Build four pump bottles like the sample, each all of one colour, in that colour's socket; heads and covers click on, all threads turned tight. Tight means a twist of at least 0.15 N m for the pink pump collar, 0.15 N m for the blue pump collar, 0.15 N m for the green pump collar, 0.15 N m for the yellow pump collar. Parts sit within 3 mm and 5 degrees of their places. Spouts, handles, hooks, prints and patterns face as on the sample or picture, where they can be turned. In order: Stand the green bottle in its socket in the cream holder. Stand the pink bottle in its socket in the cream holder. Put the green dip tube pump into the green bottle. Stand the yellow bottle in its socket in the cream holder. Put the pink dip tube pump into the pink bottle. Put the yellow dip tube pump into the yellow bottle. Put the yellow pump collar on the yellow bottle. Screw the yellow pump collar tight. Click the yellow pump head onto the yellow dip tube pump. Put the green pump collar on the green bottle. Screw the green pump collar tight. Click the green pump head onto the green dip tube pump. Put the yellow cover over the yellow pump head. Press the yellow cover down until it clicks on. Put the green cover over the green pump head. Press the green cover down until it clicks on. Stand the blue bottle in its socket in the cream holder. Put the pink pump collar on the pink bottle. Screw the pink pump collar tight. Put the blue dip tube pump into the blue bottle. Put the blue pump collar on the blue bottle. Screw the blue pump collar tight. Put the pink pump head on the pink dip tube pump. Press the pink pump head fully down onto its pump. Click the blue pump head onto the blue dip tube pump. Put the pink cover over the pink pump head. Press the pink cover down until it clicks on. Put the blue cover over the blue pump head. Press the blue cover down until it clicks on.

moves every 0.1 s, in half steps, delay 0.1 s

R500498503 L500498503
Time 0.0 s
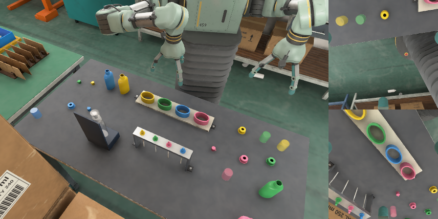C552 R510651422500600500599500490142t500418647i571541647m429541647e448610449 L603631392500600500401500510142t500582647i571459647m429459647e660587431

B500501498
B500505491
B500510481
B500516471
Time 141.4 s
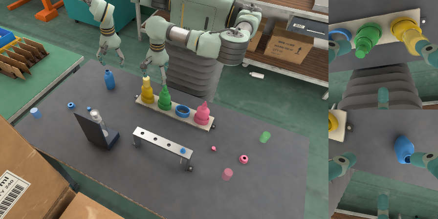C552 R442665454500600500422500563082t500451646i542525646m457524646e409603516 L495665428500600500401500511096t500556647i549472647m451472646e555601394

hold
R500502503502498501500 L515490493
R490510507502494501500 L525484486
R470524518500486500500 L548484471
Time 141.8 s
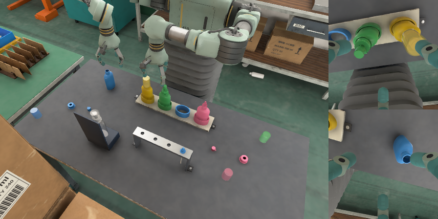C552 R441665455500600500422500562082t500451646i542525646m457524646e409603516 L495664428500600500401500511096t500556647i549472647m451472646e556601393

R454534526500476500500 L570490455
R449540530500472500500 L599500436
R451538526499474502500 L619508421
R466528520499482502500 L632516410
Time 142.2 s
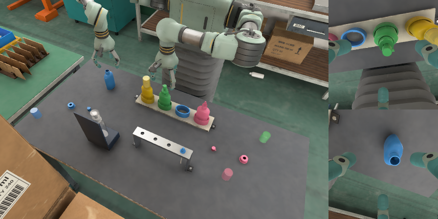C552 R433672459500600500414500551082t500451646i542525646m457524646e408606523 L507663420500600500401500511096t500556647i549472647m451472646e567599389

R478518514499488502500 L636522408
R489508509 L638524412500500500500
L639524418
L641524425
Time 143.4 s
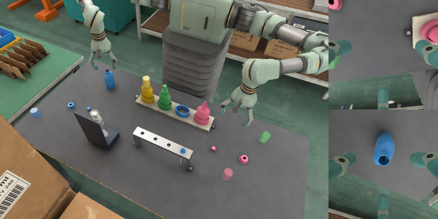C552 R429675461500600500411500545082t500451646i542525646m457524646e408609528 L582677382499600500401499511096t500556647i549472647m451472646e647610399

L653534473
L646542475
L635548477
L609556483
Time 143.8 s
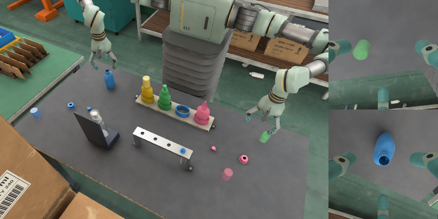C552 R429675461500600500411500545082t500451646i542525646m457524646e408609528 L608683377499600500401499511096t500556647i549472647m451472646e665616415

L580556489
L546550494
L522536496
L507520500
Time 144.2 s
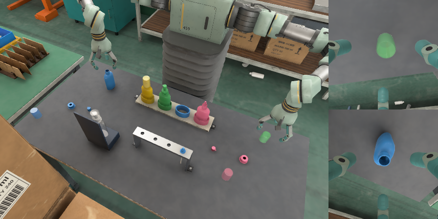C552 R429675461499600500411500545082t500451646i542525646m457524646e408609528 L621693375500600500401500511096t500556647i549472647m451472646e671620423

L500506503500500500500
hold
hold
hold
hold
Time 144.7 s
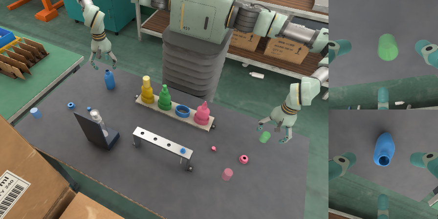C552 R429675461499600500411500545082t500451646i542525646m457524646e408609528 L622695375500600500401500511096t500556647i549472647m451472646e671621423

hold
R498498503 L497496500
L496496502
R498498503
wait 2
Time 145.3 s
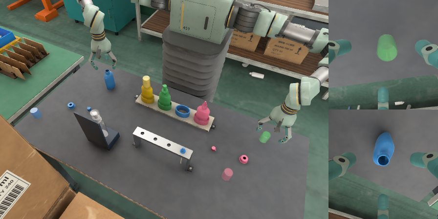C552 R429675461500600500411500545082t500451646i542525646m457524646e408609528 L621695375500600500401500511096t500556647i549472647m451472646e671621423

L498510503t500496500i497501500m503502500
L495524504t500487500i490505500m510506500
L492540504i490506500m511506500
L491546506t500489500i490506500m510506500
L494542505t500489500i490506500m510506500
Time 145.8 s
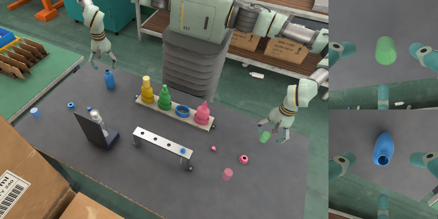C552 R429675461499600500411500545082t500451646i542525646m457524646e408609528 L621699375500600500401500511078t500546647i541476647m459476646e670621421

L496532505t500488500i489506500m510506500
L498518503t500488500i489506500m510506500
L499508502t500489500i489506500m510506500
Lt500494500i495503500m504502500
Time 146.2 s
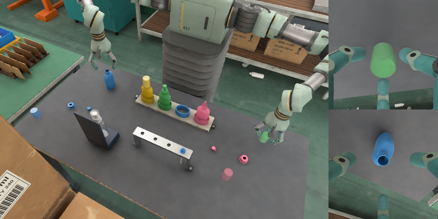C552 R429675461499600500411500545082t500451646i542525646m457524646e408609528 L620705375500600500401500511050t500532647i529483647m471483647e669622420

L500500503t500496500i495503500m504502500
Lt500497499i496502499m503502499
L500496503t500494498i492505497m508505497
L500486503t500498499i498501499m501501499
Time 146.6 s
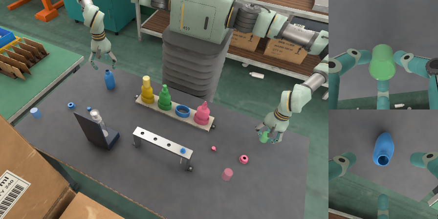C552 R429675461499600500411500545082t500451646i542525646m457524646e408609528 L619706375500600500401500511036t500525647i522487647m477487646e669622419

L499470502t500496499i495503498m504502499
L498444503t500493497i491505496m508504497
L492418504t500492497i491506496m509505497
L481390509
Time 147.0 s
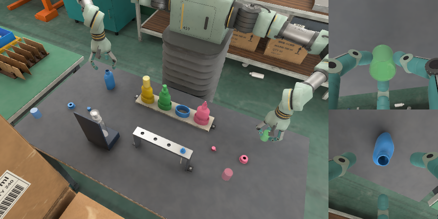C552 R429675461499600500411500545082t500451646i542525646m457524646e408609528 L619702375500600500401500511032t500523646i521487646m478488646e670621420

L467374515
L445374524i490506496m509505496
L422384532t500492497i489507496m510506496e470462463
L401404542t500491497e457454447
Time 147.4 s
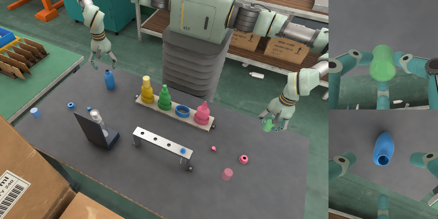C552 R429675461499600500411500545082t500451646i542525646m457524646e408609528 L614682377499600500401499511032t500523646i521488646m479488646e670619421

L383422549e438444433
L371446555501498498500t500492497i490506496m509505496e423450422
L364460557t500494498i492505497m507504497e408454416
L360470559t500495498i494504497m506503498e395460414
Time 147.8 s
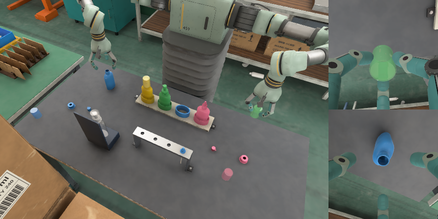C552 R429675461499600500411500545082t500451646i542525646m457524646e408610528 L595668385500600500401500511031t500523646i520488646m479488646e661610411

L359474558t500496499i495504498m504503499e381460416
L359476558t500497499i496503498m504502499e370466420
L359476558500498503500m503502499e359468429
L359476561t500497499i497502499
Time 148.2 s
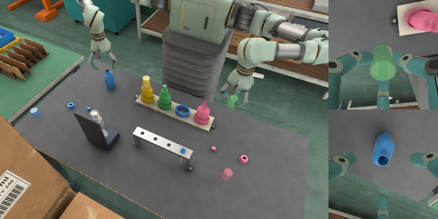C552 R429675461499600500411500545082t500451646i542525646m457524646e408609528 L571663394501600500401501511032t500523646i521488646m478488646e641603396

L359476561t500498499i498502499m502501499
L360474559
L360474559
L362476558t500496498i495503498m504503498
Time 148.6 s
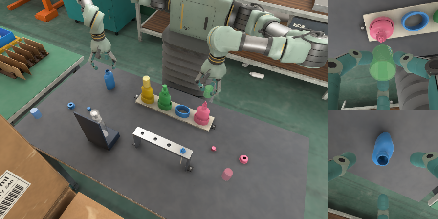C552 R428675461500600500411500545082t500451646i542525646m457524646e408609528 L546659405500600500400500510033t500524646i521488646m478487646e614598387

L362478558t500494498i492505497m507505497
L368482555t500493497i491505496m508505496
L378486552t500491497i489507495m511506496
L397496544m510506496
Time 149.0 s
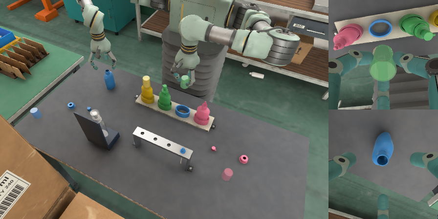C552 R428675461500600500411500545082t500451646i542525646m457524646e408609528 L522656415500600500400500510032t500523646i521488646m478488645e586595386

L417502536t500490496i489507495m511507495
L446510523t500491497m510506496
L471512513t500492497i491506496m509506496
L491510506t500493497i491505496m508505497
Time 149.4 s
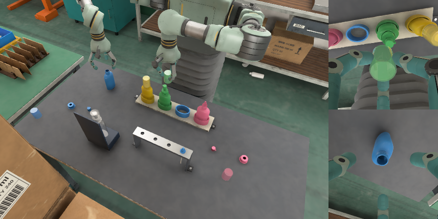C552 R428675461500600500411500545082t500451646i542525646m457524646e408609528 L505656421500600500400500510031t500523646i520488646m479488645e568595390

Li492505497m507505498
Lt500494498i493504497m507504498
hold
L502498501
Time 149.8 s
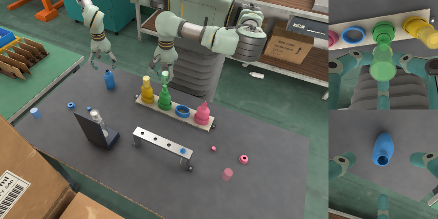C552 R428675461500600500411500545082t500451646i542525646m457524646e408609528 L504658422500600500400500510032t500523646i520488646m478488646e567596390

L502500501t500495498i495504498m506504497
L502510501t500496498i496503498m505503498
L502522504t500496499i496503499
L502540504i495503498
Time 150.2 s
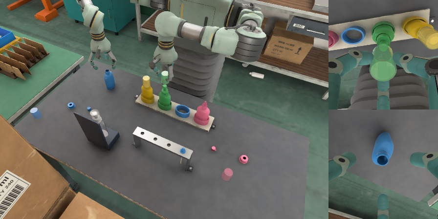C552 R428675461500600500411500545082t500451646i542525646m457524646e408609528 L504658422500600500400500510032t500523646i521488646m478488646e566596390

L502554504t500493498i492505497m507505497
L502564504t500495498i494503498m505504498
L502564504t500497499i497502499m502502499
L503556502i498502499
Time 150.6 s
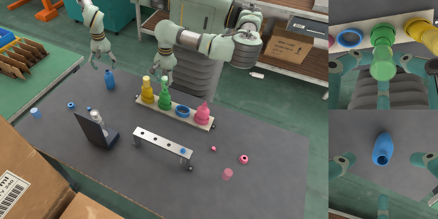C552 R428675461500600500411500545082t500451646i542525646m457524646e408609528 L503667423500600500400500510032t500523646i521488646m478488646e565602389

L502544501
L503526500
hold
L503500502
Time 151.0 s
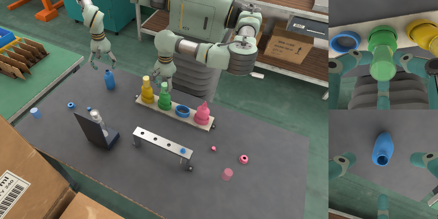C552 R428675461500600500411500545082t500451646i542525646m457524646e408609528 L503676423500600500400500510033t500523647i521488646m478488646e564608388

hold
Li496503499m504503499
Lt500496498i495503498m505503498
Lt500498499i498501499m502501499
L504500501t500501500i501500500m499500500
Lt500502500i502499500m498499500
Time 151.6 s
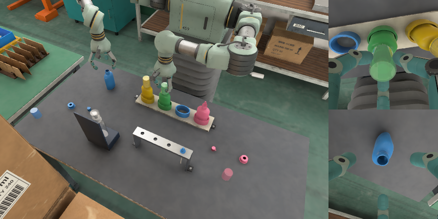C552 R428675461500600500411500545082t500451646i542525646m457524646e408609528 L503676423500600500400500510034t500524646i522487646m478487646e564608388

Lt500503500i503499500m497499500
L502496501t500504500i503498500m497498500
L502492501t500504500m498499500
L503480502
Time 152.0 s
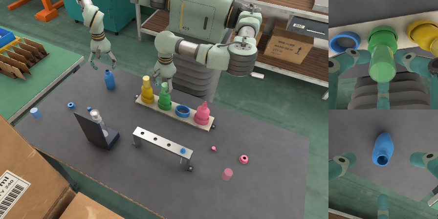C552 R428675461500600500411500545082t500451646i542525646m457524646e408609528 L503676423500600500400500510041t500528646i525486646m475486646e564608388

L505466504
L506458502t500501500
L506462502
L504476501
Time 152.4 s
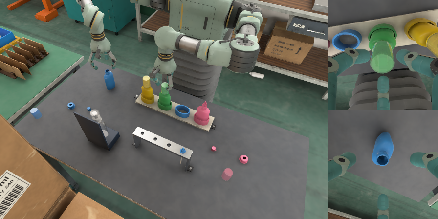C552 R428675461500600500411500545082t500451646i542525646m457524646e408609528 L504671423500600500400500510043t500530646i525485646m474485646e565605389

L503486502
hold
hold
hold
hold
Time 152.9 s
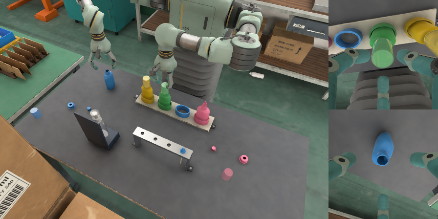C552 R428675461500600500411500545082t500451646i542525646m457524646e408609528 L504669423500600500400500510043t500530646i525485646m474485646e565603389

hold
L504498501
L507500500
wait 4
Lt500492500i493504500m507504500
Lt500489500i490506500m509505500
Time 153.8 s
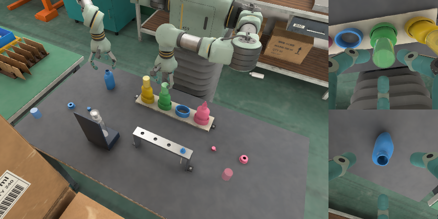C552 R428675461500600500411500545082t500451646i542525646m457524646e408609528 L504669423500600500400500510043t500530646i525485646m474485646e566603389

L502500501t500489500i490506500m509505500
L502502501t500489500i490506500m510505500
L502504501t500497500i499501499m503501500
L504508501t500494498i492505496m508504497
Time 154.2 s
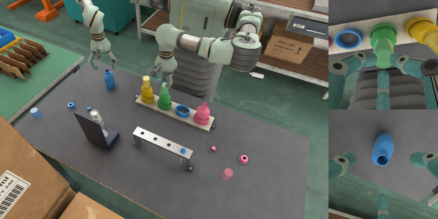C552 R428675461500600500411500545082t500451646i542525646m457524646e408609528 L504669423500600500400500510019t500517646i515492647m484491646e565603389

L504514501t500497500i497502500m502502500
L504522501t500497501i498501501m502502501
L506530502i499500502m501501502
L507538500t500495497i493504496m507504496
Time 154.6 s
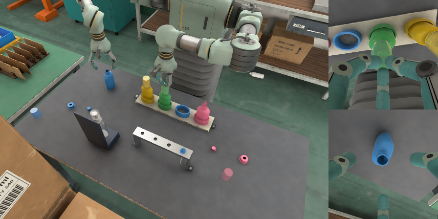C552 R428675461500600500411500545082t500451646i542525646m457524646e408609528 L504670423499600500400499510008t500512646i510495645m489494646e565604389

L509540501t500487493i483510489m517510489
Lt500481489i477513483m523514483
Lt500484492m519512486
Lt500486493i481511487
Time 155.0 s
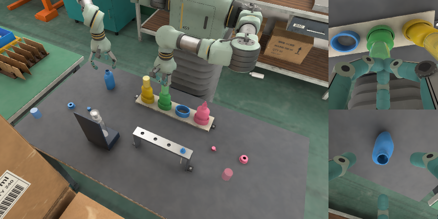C552 R428675461500600500411500545082t500451646i542525646m457524646e408609528 L503671423497600499401498510000t500506642i505497642m495497642e565605388

hold
L513532499
L513522499
L513510499
L513504499
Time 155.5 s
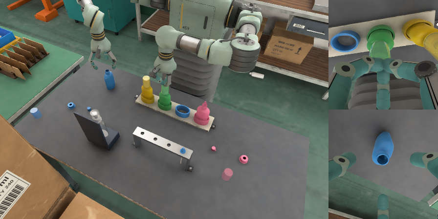C552 R428675461500600500411500545082t500451646i542525646m457524646e408609527 L503671423498600500401498510000t500506642i505497642m495497642e565605388

L510498500
hold
Lt500504502i501499501m498499502
L506500502t500496498i492505495m508504496
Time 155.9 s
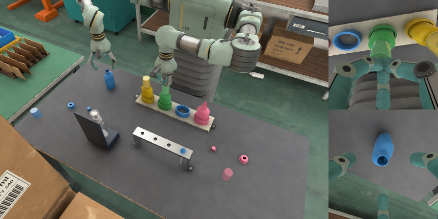C552 R428675461500600500411500545082t500451646i542525646m457524646e408609528 L504671423499600500400499510000t500507643i505497643m494497643e566605388

Lt500504503i504497503m497498503
Lt500498499i494503497m505503497
R502500501t500504500i496498500m504498500 L504500501t500494497i490505494m510505494
R503512500t500512500i490494500m511494500 L504492501t500505500i501499498m499499498
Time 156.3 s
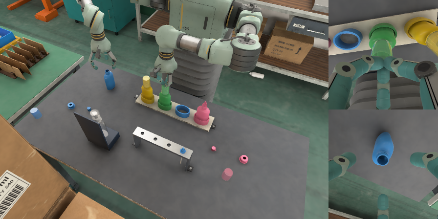C552 R428675461500600500411500545082t500451646i542525646m457524646e408609528 L504670423499600500400499510000t500509644i506497645m493497644e566604389

R503524500t500512500i490494500 L506478499t500528504i523486504m477486504
R504540498t500512500i490494500m510494500 L510460493500498500500t500541503i538477503m462478503
R504546498t500511500i490494500m510494500 L520450480t500536501i535479502m465480502
R504544498500500500500t500511500i490494500m510494500 L539458454
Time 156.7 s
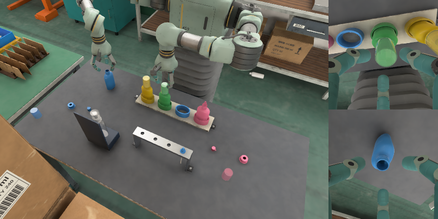C552 R428681460500600500411500545051t500467646i529517646m470517646e407612527 L505665421500600500400500509072t500546648i537478648m463479648e568601389

R503534500t500511500i490494500m510494500 L556474427500498500500t500507499
R503520500t500511500i490494500m510494500 L573496402
R503508500t500501499i498499499m503499499 L586512389500496500500
R504502501t500505498i493496497m508496497 L590526383500496500500
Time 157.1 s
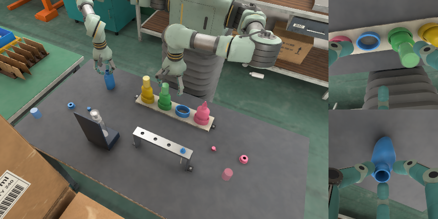C552 R428686460500600500411500545027t500479646i519511647m481511647e407613526 L514663409500600500400500508090t500553647i546473647m454474647e578599386

R503500502t500501500i498499500m502499500 L595534383500494500500
Rt500504500i496497499m504497499 L597538387
R502494501t500506498i493496497m507496497 L600538392498494499500
R503484500t500508497i490494495m510495495 L607540397
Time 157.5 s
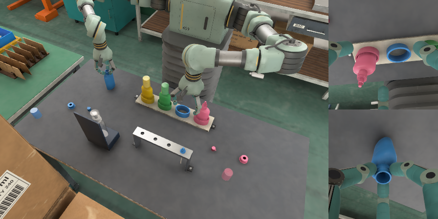C552 R428687460500600500411500545020t500481646i516509645m484509645e407614526 L530669388500600501400500505090t500553647i546473647m454474647e598602384

R506470495500502500500t500508497m509495496 L614540405498494499500
R520452475500510500500m509495496 L621540412500494500500
R536438450500518500500i491495496 L624538417
R556428420500526500500i491494496e511454397 L630540424499496502500
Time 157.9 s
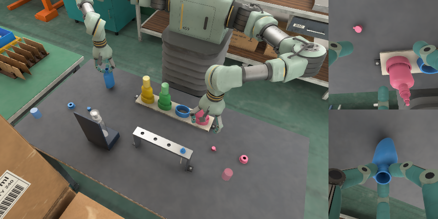C552 R430682458500600500412500548018t500483645i515509645m486508645e407612525 L549676372500600501400500502090t500553647i546473647m454474647e615606385

R571428396502534501500m509494495 L633540429498496499500
R581428381502540501500t500508496i490494495m510494495 L634542434498494499500
R587432377500546500500 L632546440
R593432379498548499500 L622554448500496500500
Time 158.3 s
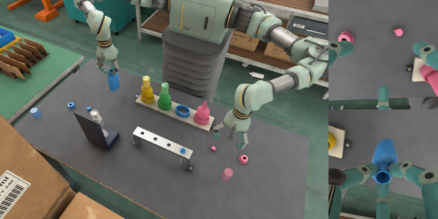C552 R441670440499600501424499565018t500483645i514509645m486508645e410604505 L571684359500600500400500499090t500553647i546473647m454474647e632611390

R598434386498552499500 L607560454500496500500
R607432397500554500500 L582562466
R616432411499556502500 L559560476
R626430428497556500500 L533548489
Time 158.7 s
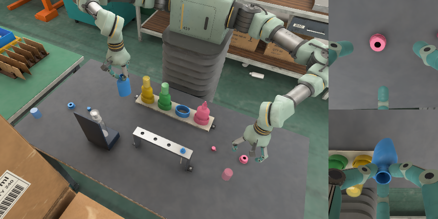C552 R459658420500600501447499585018t500483645i514509645m485508645e419598482 L589695351499600501400500497090t500553647i546473647m454474647e641616395

R636428446497556500500 L515534496
R642430465498556499500
R646432483498558499500i491493495m511495495 L500504503498498499500
R649440499498556499500 L498498503
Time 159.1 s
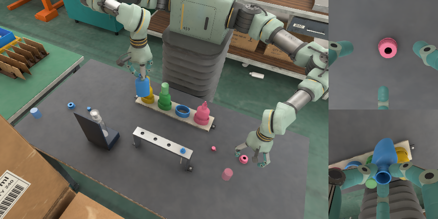C552 R486645409500600500483500599018t500483645i514509645m486508645e438589461 L593701349500600501400500496090t500553647i546473647m454474647e642620395

R649450509500554500500
R641474513500550500500
R628502514500544500500
R609538513498540499500
